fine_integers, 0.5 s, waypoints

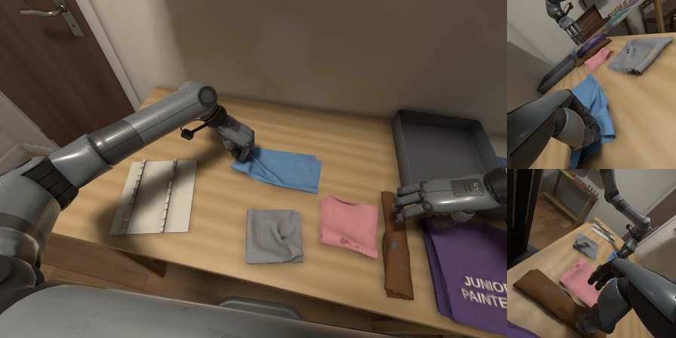R 364 -316 111, 1 -1 -100, 10 99 -1, 60, tips 17 9 124, 27 84 125, 6 85 125, -16 85 121. L 540 106 28, 0 -5 -100, 9 99 -5, 0, tips 16 -37 124, 23 -46 123, 6 -49 126, -13 -47 121. Base. Head 8 55. Camera 121 10 580, 57 8 -82, 14 -99 0
36421,-31565,11150,1582,31266,-149,5959,1654,852,12404,2697,8440,12492,560,8483,12480,-1599,8490,12103,54050,10575,2793,1421,31367,-786,0,1575,-3721,12420,2338,-4585,12318,560,-4943,12576,-1261,-4742,12054,0,0,0,1387,9609

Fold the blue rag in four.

36432,-31569,11126,1687,31309,-163,5925,1667,859,12407,2658,8464,12491,560,8503,12483,-1561,8471,12101,54094,10427,4696,1424,31371,-789,0,1875,-5696,11713,2237,-3888,11933,560,-4194,12158,-1212,-4733,12046,-17,-1,-5,1389,9608
